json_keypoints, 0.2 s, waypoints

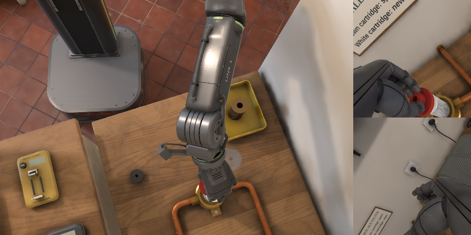R 495 12 444, 40 92 -3, 86 -38 -35, 81, tips 13 -10 103, 18 89 104, 3 90 105, -11 90 102, -24 88 86. L 617 438 194, 0 -1 -100, -93 -38 1, 13, tips 13 -25 104, 20 -51 105, 5 -52 106, -8 -35 48, -18 -35 43. Base. Camera 656 367 960, -25 1 -97, 4 100 0
{"right": {"points": [447.4, -98.2, 447.3, 451.8, 31.0, 461.9, 537.8, -7.0, 426.4], "thumb": [12.5, -10.3, 103.3], "index": [17.8, 89.0, 104.3], "middle": [3.3, 89.6, 105.3], "ring": [-10.6, 89.9, 102.2], "little": [-23.6, 87.9, 85.8]}, "left": {"points": [617.7, 439.3, 314.3, 601.8, 432.1, 194.4, 632.8, 444.8, 194.2], "thumb": [13.2, -25.4, 104.3], "index": [19.7, -50.8, 105.0], "middle": [4.9, -52.1, 105.5], "ring": [-8.1, -34.5, 48.1], "little": [-18.1, -34.6, 43.0]}, "base": [0.0, 0.0, 0.000]}

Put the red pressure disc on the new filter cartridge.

{"right": {"points": [447.5, -98.0, 447.1, 451.9, 31.2, 461.8, 538.0, -6.8, 426.3]}, "left": {"points": [629.9, 456.2, 312.0, 620.2, 452.2, 192.0, 638.5, 460.2, 192.0], "thumb": [14.0, -39.9, 99.4], "index": [18.7, -44.7, 103.1], "middle": [4.7, -43.1, 101.6], "ring": [-8.1, -35.5, 47.2], "little": [-17.6, -33.9, 43.5]}, "base": [-0.1, 0.0, 0.000]}
